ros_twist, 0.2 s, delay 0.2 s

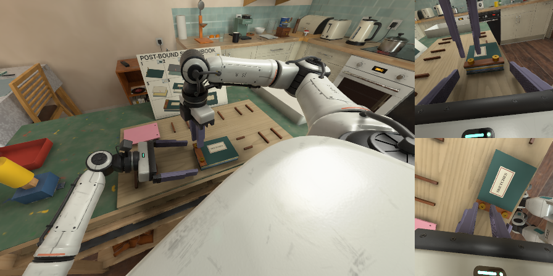R 399 -274 80, 3 0 -100, -98 21 -3, 29. L 392 -221 41, -40 -86 -31, -91 42 0, 128. Base. Head -45 46. Camera 128 -56 455, 49 -49 -72, -70 -71 0

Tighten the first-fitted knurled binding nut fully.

right_twist: {linear: {x: -0.106, y: -0.072, z: 0.136}, angular: {x: -0.04, y: -0.53, z: 0.01}}
right_gripper: {position: 0.071}
left_twist: {linear: {x: 0.052, y: 0.110, z: 0.136}, angular: {x: 0.00, y: 0.00, z: 0.00}}
left_gripper: {position: 0.128}
cmd_vel: {linear: {x: 0.000, y: 0.000}, angular: {z: 0.00}}
head: {pan: 0.00, tilt: 0.00}
